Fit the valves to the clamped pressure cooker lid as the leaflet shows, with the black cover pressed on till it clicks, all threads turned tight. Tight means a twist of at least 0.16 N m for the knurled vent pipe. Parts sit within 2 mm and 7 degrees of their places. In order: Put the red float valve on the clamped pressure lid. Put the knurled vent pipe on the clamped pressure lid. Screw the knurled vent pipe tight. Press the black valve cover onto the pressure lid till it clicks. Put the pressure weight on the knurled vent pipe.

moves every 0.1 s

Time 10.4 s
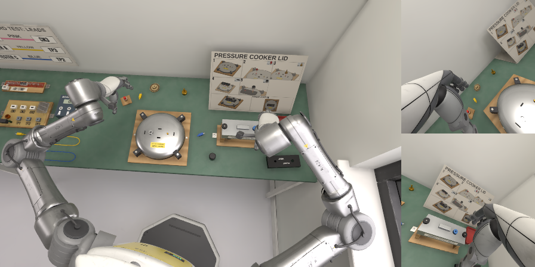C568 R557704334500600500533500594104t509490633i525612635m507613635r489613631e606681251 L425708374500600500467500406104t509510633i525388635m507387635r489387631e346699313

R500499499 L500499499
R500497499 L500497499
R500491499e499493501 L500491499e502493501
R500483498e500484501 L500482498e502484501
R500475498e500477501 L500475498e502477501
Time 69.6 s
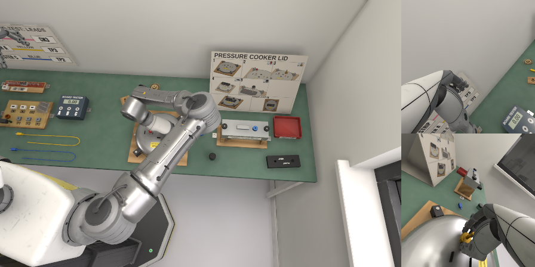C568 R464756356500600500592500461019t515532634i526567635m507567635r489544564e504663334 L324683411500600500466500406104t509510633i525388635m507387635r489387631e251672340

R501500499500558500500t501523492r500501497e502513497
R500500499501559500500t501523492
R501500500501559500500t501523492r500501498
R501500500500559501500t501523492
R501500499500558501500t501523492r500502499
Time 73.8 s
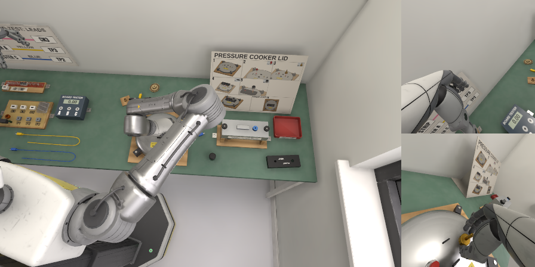C568 R464755357500600499586500551033t515526634i526575635m507575635r489543571e507651332 L324683411500600500466500406104t509510633i525388635m507387635r489387631e251672340

R500499498501446500500
R500499498500449500500
R500502498500458501500
R501505498500469501500
R501504498500483501500
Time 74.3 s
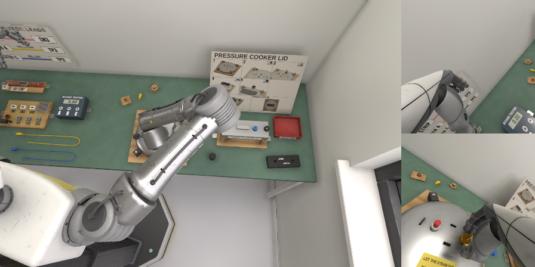C568 R464756356501600499521500598033t515526634i526575635m507575635r489543571e514639324 L324683411500600500466500406104t509510633i525388635m507387635r489387631e251672340

hold
hold
hold
R501500499501502500500t500502500i499498500m500497500
R501500499501503500500t501504500i499497500m500496500
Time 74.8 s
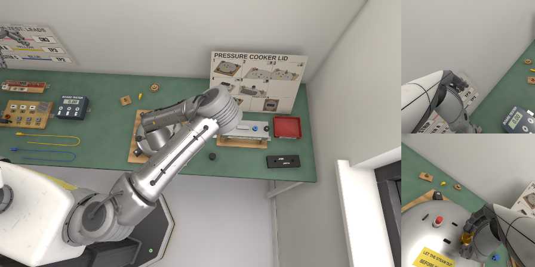C568 R464756356500600500517500599032t515526634i526575635m507575635r489543571e515639323 L324683411500600500466500406104t509510633i525388635m507387635r489387631e251672340

R501500499500504500500m500496500
R500499499500504500500i500497500m500496500
R500499499500504500500t500503500i500497500m500496500
R500499499500506500500t500498500m500496500
R500500499500510500500i500497500m500495500e495505506
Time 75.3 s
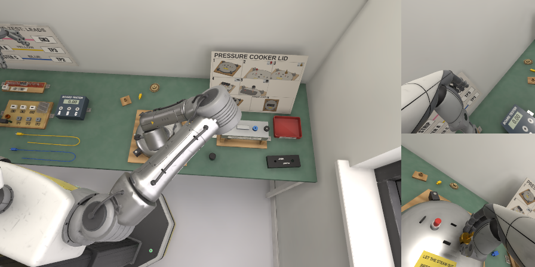C568 R464756356500600500525500597024t515529634i525570635m507569635r489543571e514640324 L324683411500600500466500406104t509510633i525388635m507387635r489387631e251672340

R500500499500515500500i500497500m500501500
R500500498500525500500i500497501m500501500
R500500498500536500500i500497500e486519516
R501500498500545500500t500507499i500498499m500495498
R501500499500552500500t502521495i499492497m499488496r500501497
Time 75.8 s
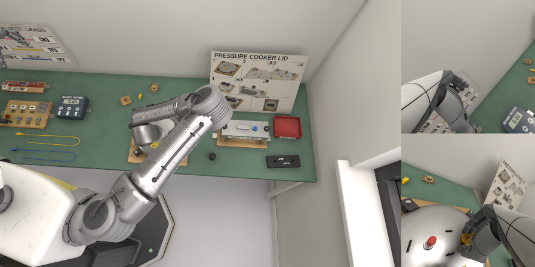C568 R464756357500600500570500571024t515528634i526567635m507569635r489543571e509648330 L324683411500600500466500406104t509510633i525388635m507387635r489387631e251672340

R500500498500554500500t503533488i497486494m499482492r500500497
R500500498500555500500t504535486i497483494m499482492r500500497
R500500498500555500500t504535485i497482493m499481491r500500497
R500500499499555500500t503534486r500500497
R500500499499554500500t503534486r500500497e497523500
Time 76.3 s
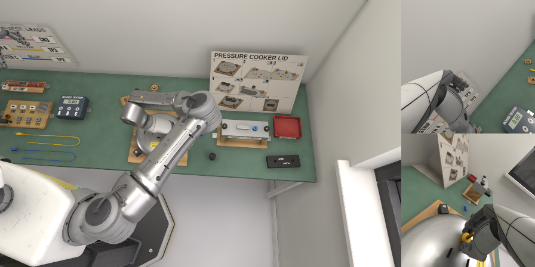C568 R464756356500600500598500480019t516532633i526566635m508567635r489544566e504663334 L324683411500600500466500406104t509510633i525388635m507387635r489387631e251672340

R500500499500554500500t503534486r500501497e497511501
R500500499501554500500t503534486r500501497
R500500499501554501500t503534486r500501497
R501500499501554501500t503534486r500501497e514516486
R501500499500553501500t503534486
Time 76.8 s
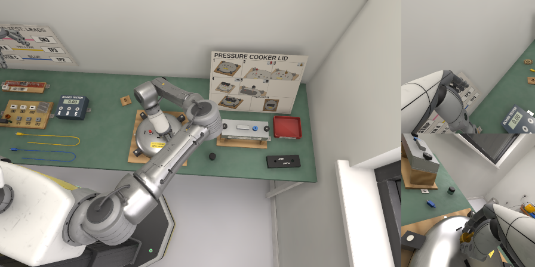C568 R464756356501600500537500407019t516532633i526566635m508567635r489545562e507671330 L324683411500600500466500406104t509510633i525388635m507387635r489387631e251672340

R500500499500553501500t503534486r500501498
R500500499501553501500t503534486r500501499
R500500499501548500500t503534486
R501500499501541500500t503534486e520515473
R501499499501535501500t503534486
